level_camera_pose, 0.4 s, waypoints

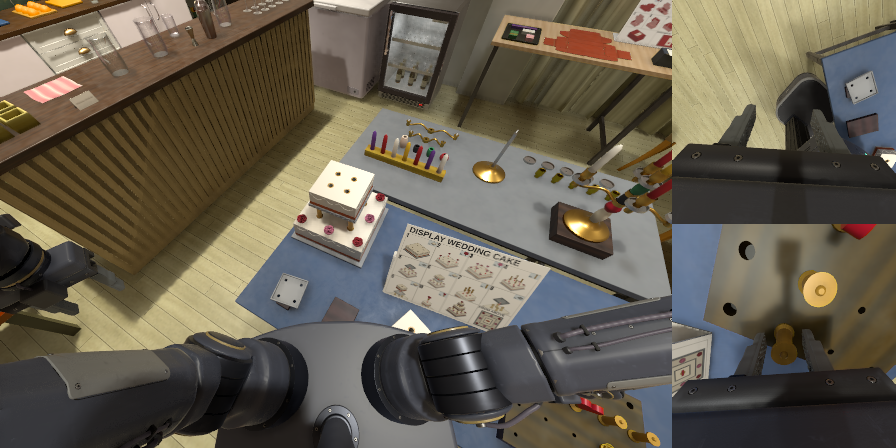R 533 802 28, 0 100 1, 1 1 -100, 42. L -447 449 143, 0 100 0, 80 0 59, 66. Base. Head -1 56. Camera 828, 0 83 56, 100 0 0
R633700257500600501501501400042 L388612286500600500580500559066 B500500500 E500500

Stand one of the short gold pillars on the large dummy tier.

R633700257500600500502500400021
